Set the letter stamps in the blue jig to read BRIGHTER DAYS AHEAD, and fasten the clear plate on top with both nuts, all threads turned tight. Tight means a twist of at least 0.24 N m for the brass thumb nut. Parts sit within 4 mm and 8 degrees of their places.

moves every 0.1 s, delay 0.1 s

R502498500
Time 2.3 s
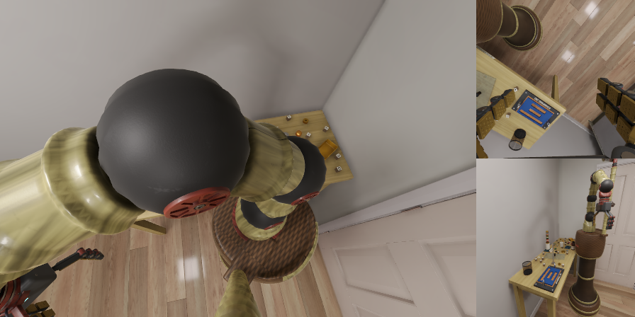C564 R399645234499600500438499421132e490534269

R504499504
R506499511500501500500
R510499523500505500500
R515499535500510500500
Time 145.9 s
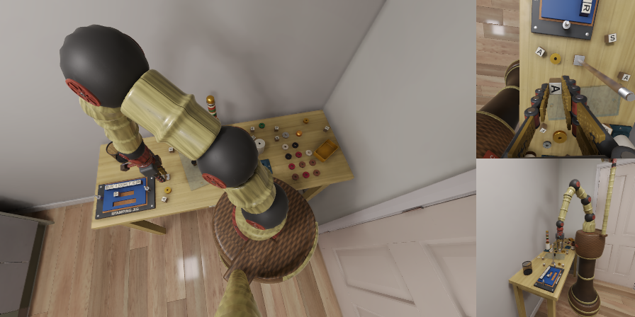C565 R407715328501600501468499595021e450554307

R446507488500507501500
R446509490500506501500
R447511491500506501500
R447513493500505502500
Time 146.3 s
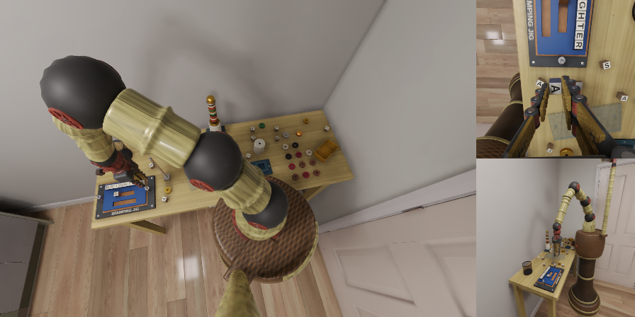C565 R384719324502600501477499597021e438564304

R447514495500503502500
R448517495
R450519497
R455524498500500501500
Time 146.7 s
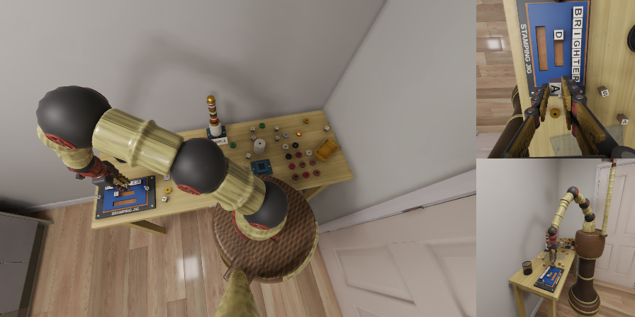C565 R365724321501600501481499598021e430575303

R468528500
R483531500
R495524501
R501514501
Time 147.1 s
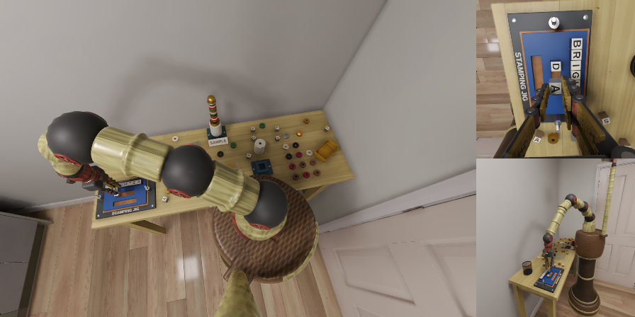C565 R350738321501600501481500598021e421592303

R503505501
hold
hold
hold
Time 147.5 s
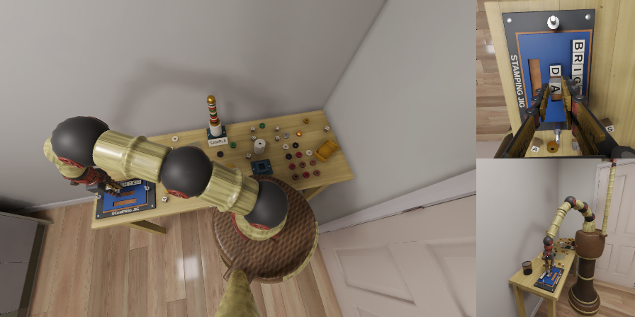C565 R350741321500600501481499598021e420594303

hold
hold
R503497501
hold
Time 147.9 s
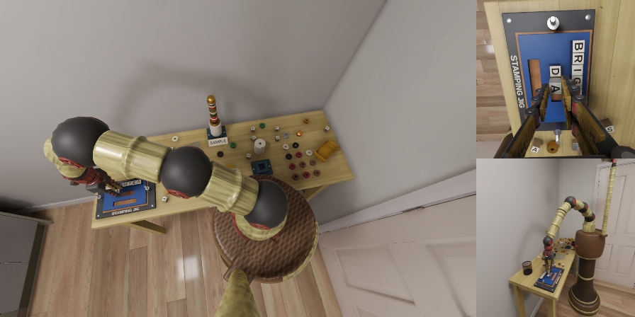C565 R350741321500600501481499598021e420594303

hold
hold
R502498500
R502499500
R502505500
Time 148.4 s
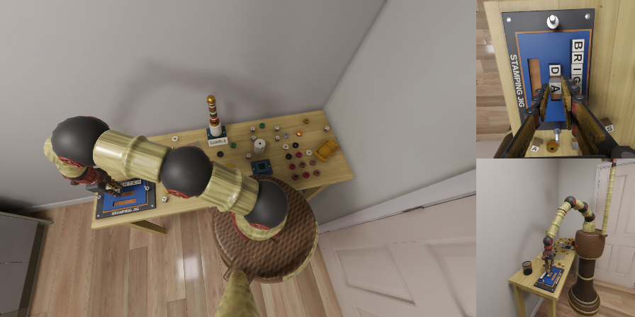C565 R350741321500600501481499598021e420594304

R501511500
R501514499
R501512499
R501508500
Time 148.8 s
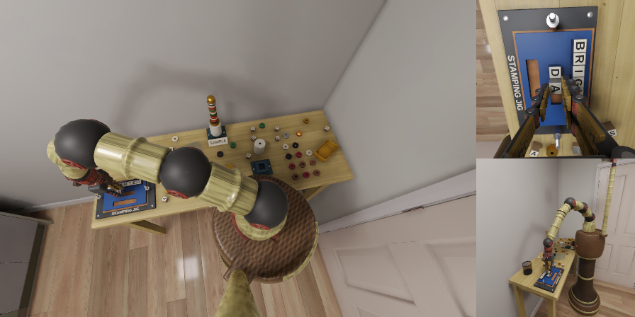C565 R350746321500600501481499598021e418598304

R502506500
R502505500
R502506500
R502506499
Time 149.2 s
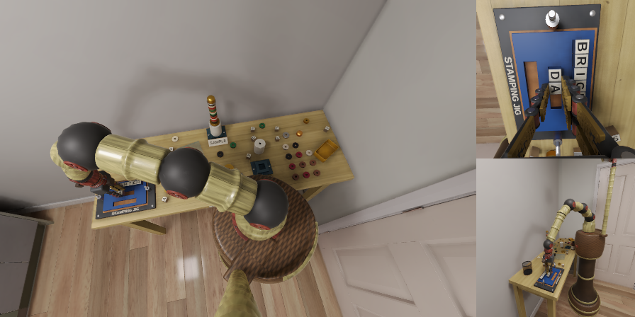C565 R349748321500600501481499598021e418599304

hold
R501500500
hold
R502500500500500500510
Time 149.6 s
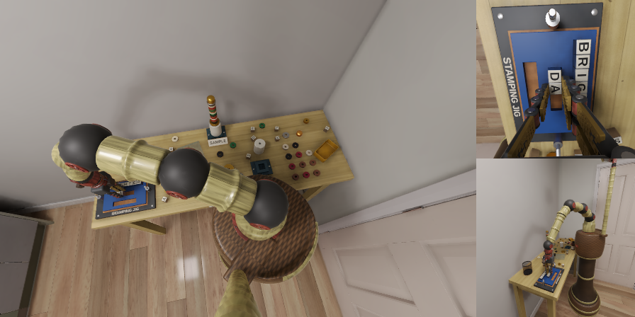C565 R349749321500600501481499598021e417601304

R502500500500500500507
hold
hold
hold
hold
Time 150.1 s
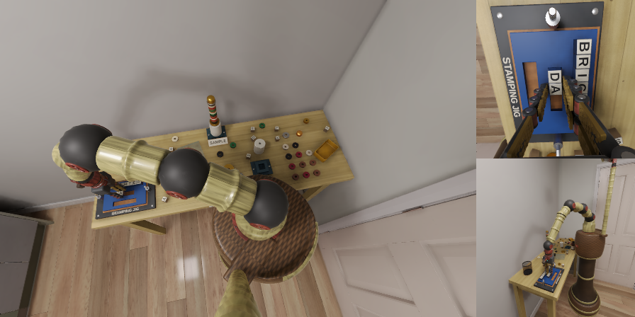C565 R350750321501600501481499598029e417601304

R502496500
R502491500
R502483500
R505469500
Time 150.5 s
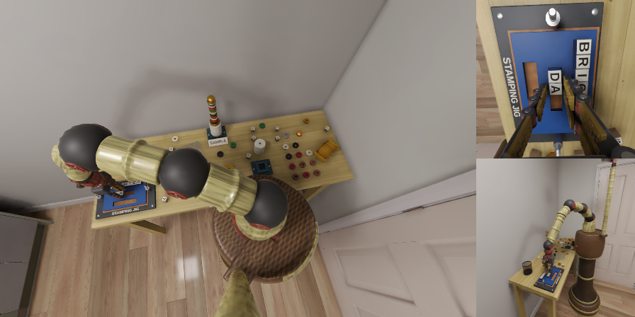C565 R350748321500600501481499598029e418599304

R512459501
R527458501
R543464502
R553472503
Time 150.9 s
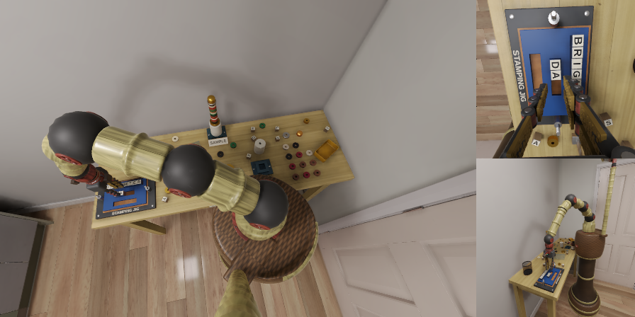C565 R355736321500600501481499598029e424587303

R555478504
R556482505
R556483506
R557483508500499499500
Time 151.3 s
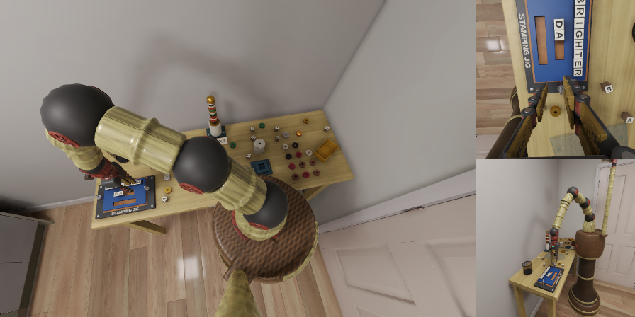C565 R378725323499600501481499598029e437567305

R558484509500497499500
R558485510499496499500
R558487511499495499500
R557488513500495499500
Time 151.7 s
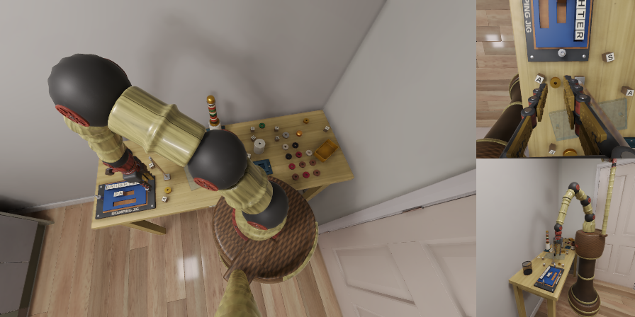C565 R401720326499600501477499597029e449557308

R557489513500495499500
R556490514500495499500e524485513
R557491515500495499500e525486514
R556492517500495499500e526488515
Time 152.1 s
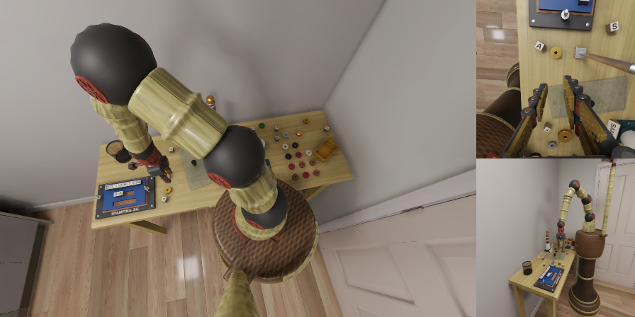C565 R424716332499600501470499595029e461550313

R556493518500495499500e527490515
R556494519500495499500e528491516
R556495520500495500500e527493519
R556497521500495500500
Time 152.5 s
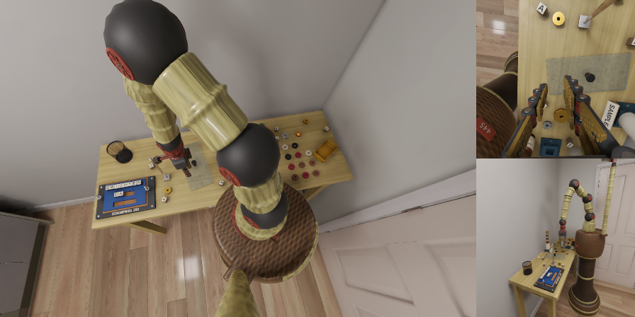C565 R446715339499600500463500593029e474546319

R555497523501495499500
R554498523501495499500
R554498524500495499500
R554500524500495499500
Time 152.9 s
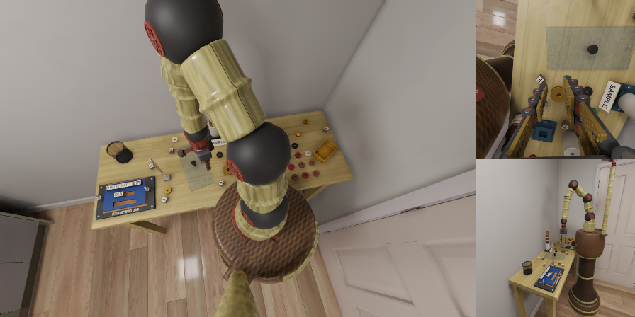C565 R468714348499600501456499590029e487544327

R554501525500495499500
R553501526501495499500
R553501527501495499500
R553502526501495499500
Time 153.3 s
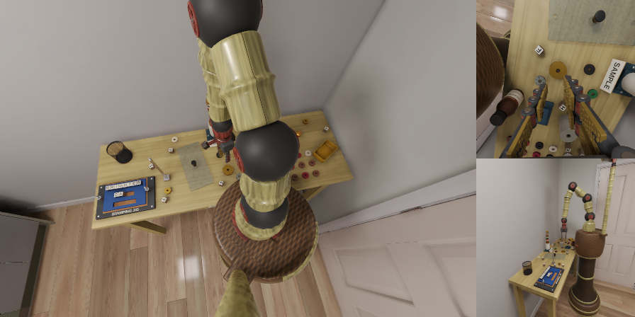C565 R490715358499600500450499587029e501545334

R553502526500495499500
R552502526500495499500
R553502526501495499500
R553503525501495499500
